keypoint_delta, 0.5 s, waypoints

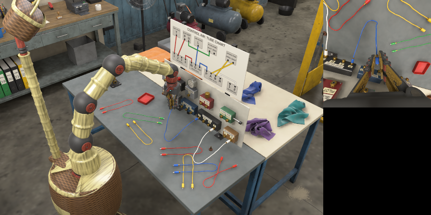R 54 1199 1557, 4 100 8, -88 0 47, 11. Base. Camera 1394, -1 61 79, 100 2 0

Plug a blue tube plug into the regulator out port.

R571593528494500495523500498 B500500500
